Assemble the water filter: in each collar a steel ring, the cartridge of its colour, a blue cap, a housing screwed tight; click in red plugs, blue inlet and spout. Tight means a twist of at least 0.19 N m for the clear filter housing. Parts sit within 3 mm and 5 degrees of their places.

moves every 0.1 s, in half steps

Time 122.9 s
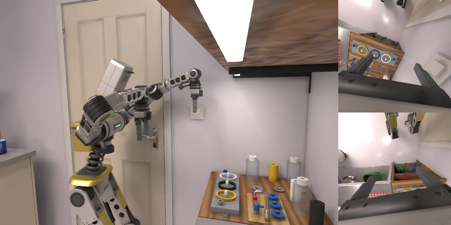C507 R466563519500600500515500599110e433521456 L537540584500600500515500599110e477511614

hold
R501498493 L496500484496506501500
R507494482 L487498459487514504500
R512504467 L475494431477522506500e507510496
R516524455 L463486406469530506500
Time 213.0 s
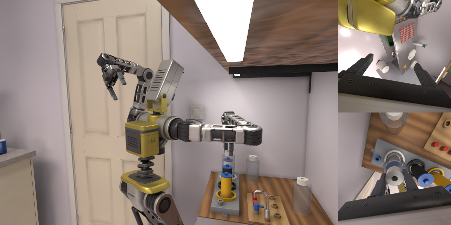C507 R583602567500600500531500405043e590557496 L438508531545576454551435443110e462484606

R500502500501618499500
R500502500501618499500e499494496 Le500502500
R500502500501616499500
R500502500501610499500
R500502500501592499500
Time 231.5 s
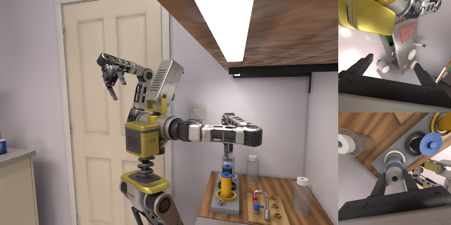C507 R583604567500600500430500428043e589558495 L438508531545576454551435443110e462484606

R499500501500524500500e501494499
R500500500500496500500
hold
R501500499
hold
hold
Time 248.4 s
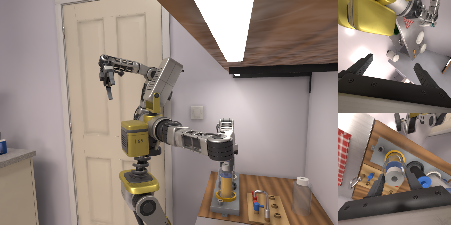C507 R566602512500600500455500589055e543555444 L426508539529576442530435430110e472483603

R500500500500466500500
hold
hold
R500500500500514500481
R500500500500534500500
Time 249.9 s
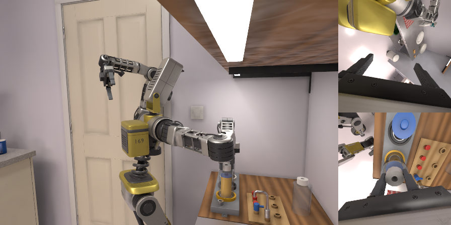C507 R566602512499600499600501501044e544556444 L426508539529576442531435430110e472483603

R500500500501620499500
R500500500501620499500
R499500501500620497500
R499500501500620497500
R499500501500620497500e497492497 Le500500500
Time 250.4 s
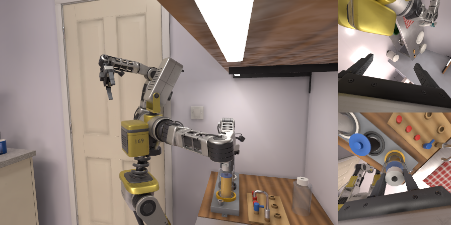C507 R566603512499600500546501411044e543556444 L426508539529576442531435430110e472483603

R499500501500620497500
R499500501500620497500
R499500501499620499500
R499500501499620499500
R499500501499620499500
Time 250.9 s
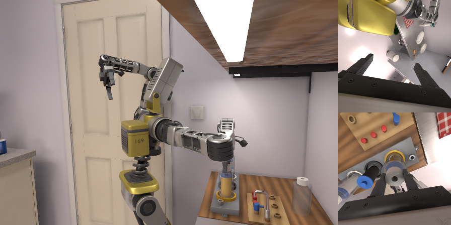C507 R566603512500600501441500419044e543556444 L426508539529576442530435430110e472483603

R499500501499620499500
R499500501500616500500
R499500501500598500500
R499500501500576500500
R499500501500542500500
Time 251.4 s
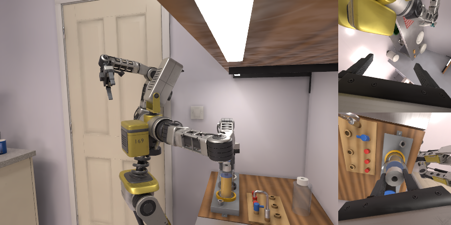C507 R566603512500600500400500494044e543556444 L426508539529576442531435430110e472483603

R499500501500514500500
hold
hold
R499500501500500500511
hold
hold
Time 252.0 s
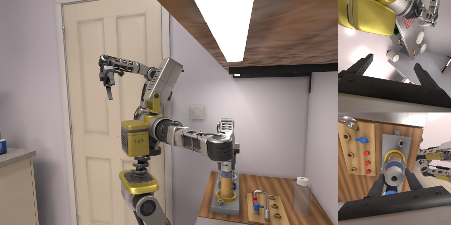C507 R566603512500600500400500496055e543556444 L426508539529576442530435430110e472483603

hold
R500500500500472500500
R500500500500426500500
R500500500500394500500
R500500500499386499500
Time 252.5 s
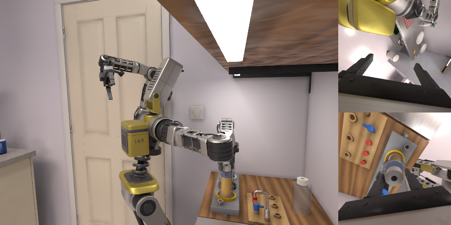C507 R566603512500600501412500453055e543556444 L426508539529576442530435430110e472483603

R500500500499386499500
R500500500500388500500
R501500499499388501500
R501500499500388500500
R500500500500388500500e500494500
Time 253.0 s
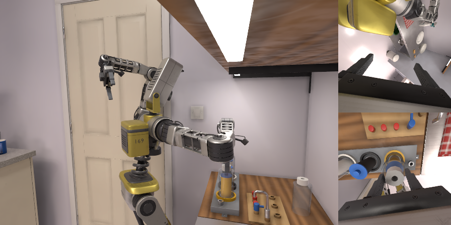C507 R566603512500600500496500400055e543556444 L426508539529576442530435430110e472483603

R500500500500388500500
R500500500500388500500
R500500500500388500500
R500498500500388500500
R500500500500388500500
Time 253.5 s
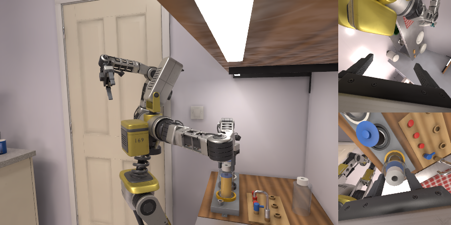C507 R566603512500600500583500445055e543556444 L426508539529576442530435430110e473482603

R500500500500388500500
R500500500500388500500
R500500500500388500500
R500500500500388500500
R500500500500388500500
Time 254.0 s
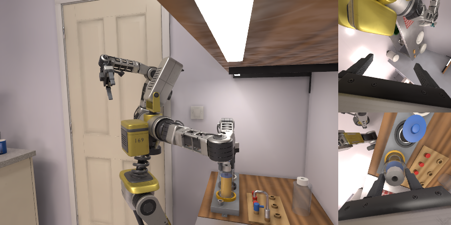C507 R566603512500600500590500543055e543556444 L426508539529576442530435430110e473482603

R500500500500388500500
R500500500500388500500
R500500500500388500500
R500500500500388500500
R500500500500388500500
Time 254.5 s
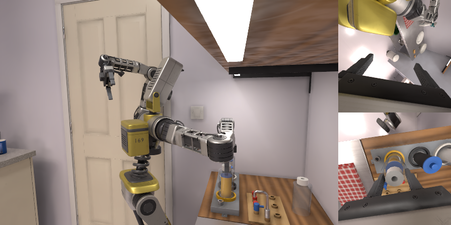C507 R566603512500600500509500600055e543556444 L426508539529576442530435430110e473482603

R500500500500398500500e500494500 Le500502500
R500500500500416500500
R500500500500444500500
R500502500500474500500
R500500500
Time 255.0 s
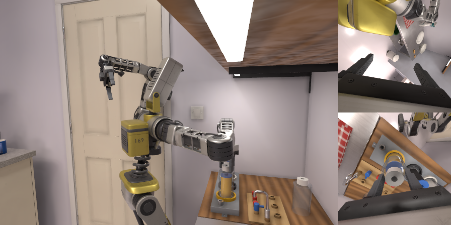C507 R566603512500600500448500585055e543556444 L426508539529576442530435430110e472482603

hold
R500500500500500500500
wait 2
R500500500500514500481
R500500500500532500500
R500500500500568500500
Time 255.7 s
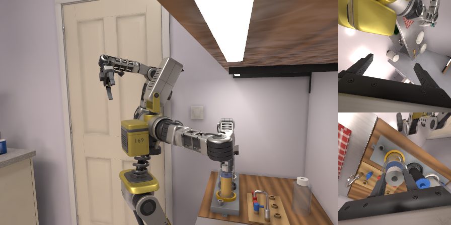C507 R566603512500600500457500590043e543556444 L426508539529576442530435430110e472482603

R499500501500600500500
R499500501500616500500
R499500501500620500500
R499500501500620500500
R499500501500620500500
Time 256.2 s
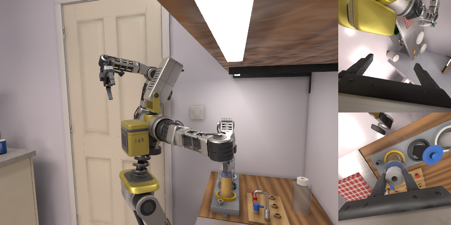C507 R566603512500600500554500584043e543556444 L426508539529576442530435430110e472482603

R499500501500620500500
R499500501500620500500
R499500501501620499500
R499500501501620499500
R499500501501620499500
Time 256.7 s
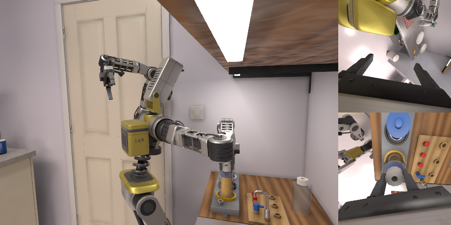C507 R566603512500600500599500490043e543556444 L426508539529576442531435430110e472482603

R499500501501620499500
R499500501501620499500e497492497 Le500502500
R499500501501620499500
R499500501501622499500
R499500501501622499500
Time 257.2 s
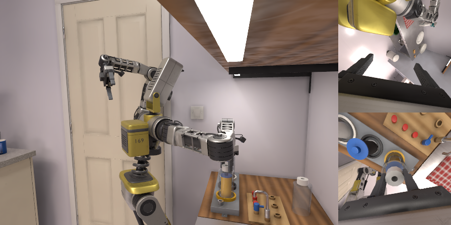C507 R566603512499600500535500406043e543556444 L426508539529576442531435430110e472483603

R499500501501620499500
R499500501501620499500
R499500501500620497500
R499500501500620497500
R499500501500620500500
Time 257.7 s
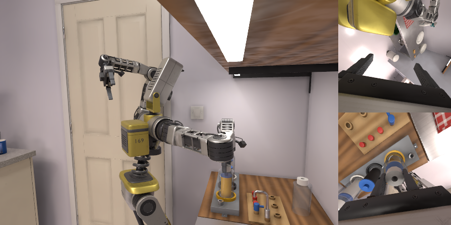C507 R566603512500600500432500426043e543556444 L426508539529576442531435430110e472483603

R499500501500616500500
R499500501500598500500
R499500501500576500500
R499500501500542500500
R499500501500516500500
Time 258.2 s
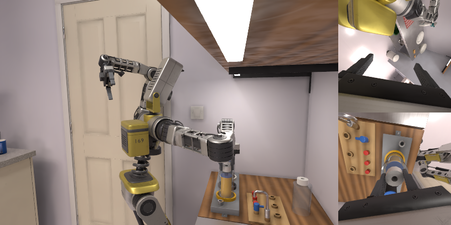C507 R566603512500600500400500495043e543556444 L426508539529576442530435430110e472483603

hold
hold
R499500501500498500511
hold
hold
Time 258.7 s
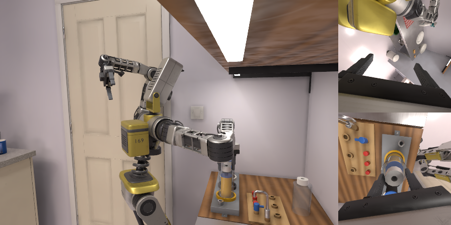C507 R566603512500600500400500496054e543556444 L426508539529576442530435430110e472483603

hold
R501500499500492500500
R500500500500450500500
R500500500500406500500
R500500500500384500500
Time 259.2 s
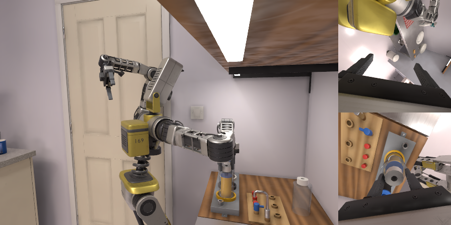C507 R566603512500600500407500462054e543556444 L426508539529576442530435430110e472483603

R500500500500382500500
R500500500500384500500
R500500500500384500500
R500500500500382500500
R500500500500382500500
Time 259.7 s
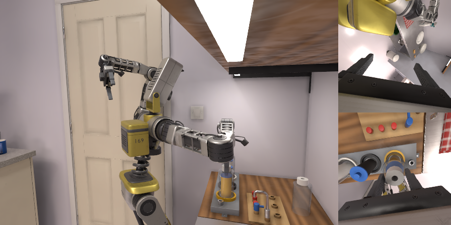C507 R566603512500600500490500401054e543557444 L426508539529576442530435430110e472483603

R500500500500382500500
R500500500500384500500
R500500500500384500500
R500500500500386500500
R500500500500402500500
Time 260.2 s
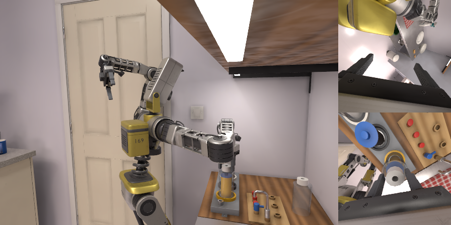C507 R566603512500600500582500443054e543557444 L426508539529576442530435430110e472483603

R500500500500428500481
R500500500500472500500
R499500499500516500500
R499500499500562500500
R499500499500594500500
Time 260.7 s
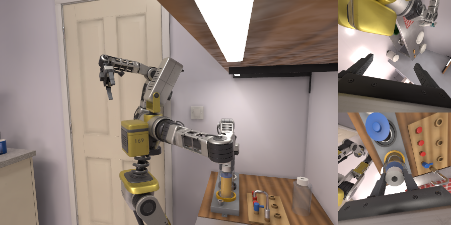C507 R566603512500600500588500452043e543557444 L426508539529576442531435430110e472483603

R497500500501610499500
R497500500501614499500e499494499
R497500500501614499500
R497500500501612499500
R497500500501612499500
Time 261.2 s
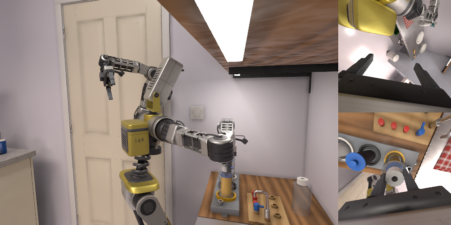C507 R566604512500600500505500400043e543557444 L426508539528576442531435430110e473482603

R499500501501614499500
R499500501501614499500
R499500501501614499500
R499500501501614499500
R499500501501610499500
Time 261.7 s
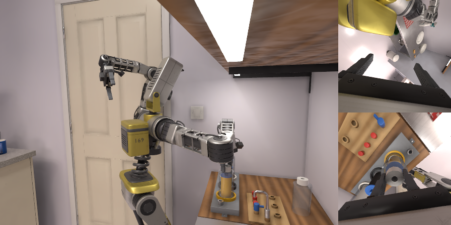C507 R566604512499600500417499445043e543557444 L426508539529576442531435430110e473482603

R499500501501594499500
R499500501501574499500
R499500501501544499500
hold
hold
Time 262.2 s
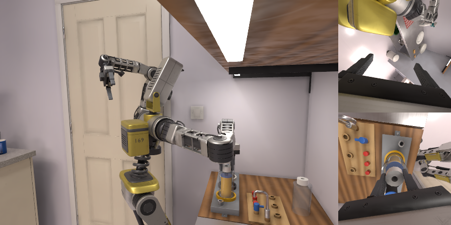C507 R566604512499600500400499496043e543557444 L426508539529576442531435430110e473482603

hold
R499500501501500499511
hold
hold
hold
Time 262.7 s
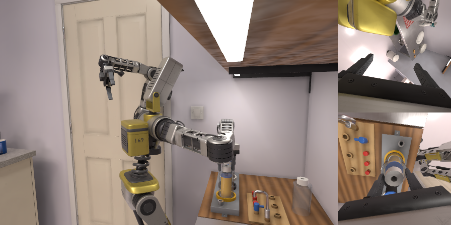C507 R566604512500600500400500496054e543557444 L426508539529576442530435430110e473482603

R501500501500474500500
R501500501499426499500
R500500500499392499500
R500500500500382500500
R500500500500382500500
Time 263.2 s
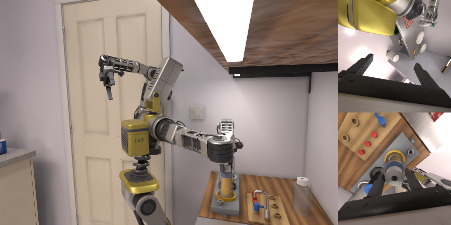C507 R566604512500600500432500427054e543557444 L426508539529576442530435430110e473482603

R500500500500384500500
R500500500500384500500
R500500500500382500500
R500500500500382500500
R500500500499382499500
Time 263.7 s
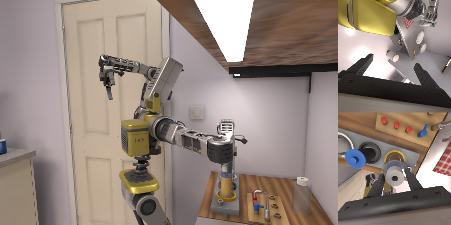C507 R566604512500600500532500405054e543557444 L426508539529576442530435430110e473482603

R500500500499384499500
R500500500500384500500
R500500500500394500500
R501500499500412500500
R500500500500448500481
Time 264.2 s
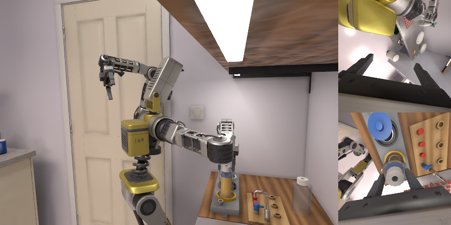C507 R566604512500600500595500468054e543558444 L426508539529576442530435430110e473482603

R500500500500494500500
R500500500500538500500
R497500500500574500500
R497500500500594500500
R499500501500600500500
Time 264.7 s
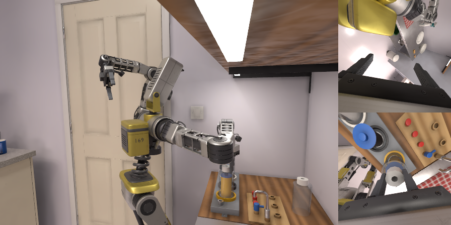C507 R566604512500600500566500425042e543558444 L426508539529576442531435430110e473482603

R499500501500600500504
R497500500501600501500
R497500500501602501500e500492497
R499500501501602501500
R499500501501594499500
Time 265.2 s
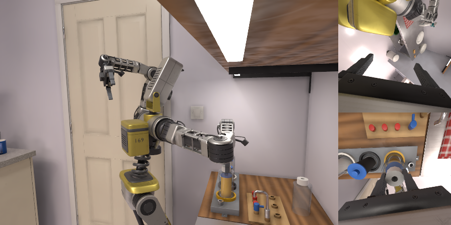C507 R566604512500600500480499402042e543557444 L426508539529576442530435430110e473482603

R499500501501580499500
R499500501501566499500
R499500501501554499500
R499500501501548499500
R499500501501546499500
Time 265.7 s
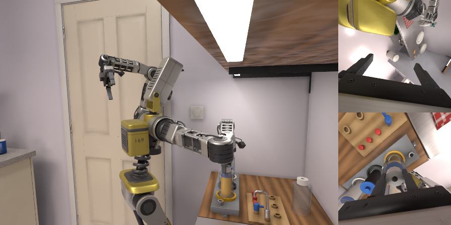C507 R566604512500600499432499427042e543557444 L426508539529576442531435430110e473482603

R499500501501546499500
R499500501501544499500
R499500501501546499500
R499500501501546499500
R499500501501540499500
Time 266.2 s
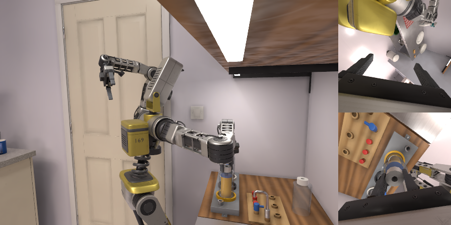C507 R566604512499600500409499459043e543558444 L426508539529576442531435430110e473482603

R499500501501528499500
R500500500500498500500
hold
hold
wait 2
R500500497500496500511
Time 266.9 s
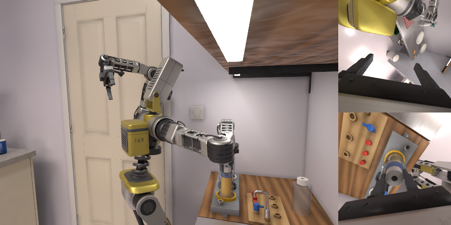C507 R566604512500600500408500461043e543558444 L426508539529576442530435430110e473482603

hold
hold
hold
hold
hold
R501474501500496500500
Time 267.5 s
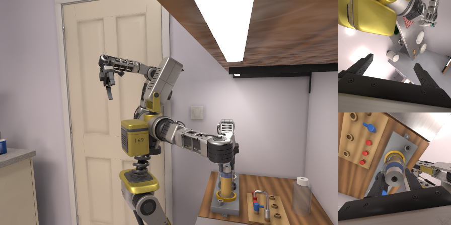C507 R566604512500600500409500459054e543557444 L426508539529576442530435430110e473482603

R507450498499490499500
R525438494499480499500
R547440487497470500510
R572452478496456499500
R593466471494444497500
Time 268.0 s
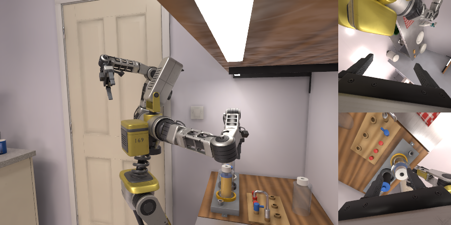C507 R576590509501600498420500439064e548557447 L426508539529576442530435430110e473482603

R604482468494434494500
R610496467496430493500
R611506469496426493500
R611510469497424492500
R611514469498424490500
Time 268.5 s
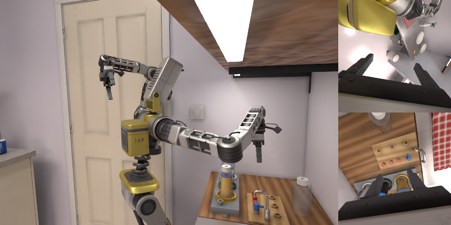C507 R604588502507600498473500404064e554560454 L426508539529576442530435430110e473482603

R613516467498424490500
R611520469498428490500
R610522470498432490500
R609524472501440490500
R601526473503448491500
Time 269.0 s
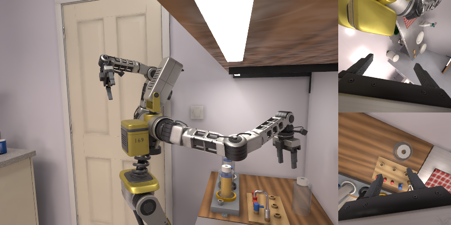C507 R631593495513599505531500405064e563561464 L426508539529576442530435430110e472482603

R578532478500462494500
R554532485499476496500
R528522491
R510508496500498497500
hold
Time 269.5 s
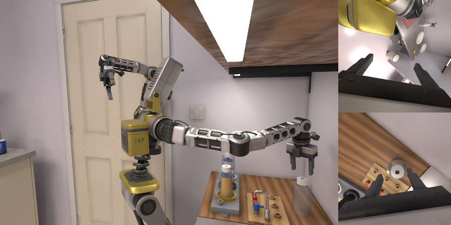C507 R646599491514599509553500415064e568560473 L426508539529576442530435430110e473482603

R501500499
hold
hold
R500524494 Le497512500
R500548489499502499500
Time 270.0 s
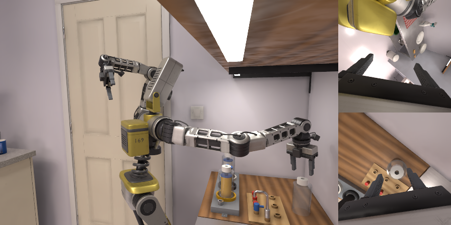C507 R646601491515599509553500415064e568562473 L426508539529576442531435430110e472483603

R501558490
R500548497
R500530500
R500510500
hold
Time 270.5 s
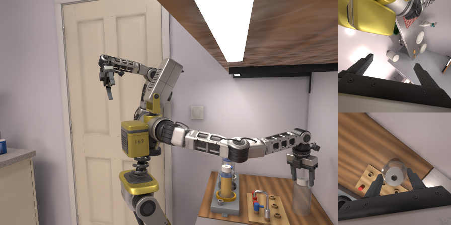C507 R646611490515598509552499415064e567566472 L426508539529576442530435430110e472484603

R500500500500500500471
hold
hold
hold
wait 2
R494476506500494500500
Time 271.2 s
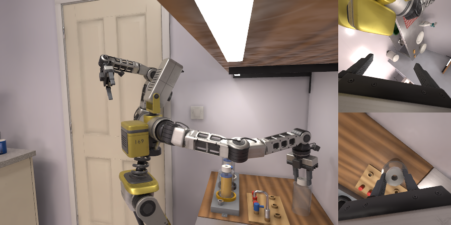C507 R646611490515598508552499415043e567566472 L426508539529576442530435430110e472484603

R485452513500484500500
R464436529500466500500
R441432543500448500500
R427434555500432500500
R422438560501424501500
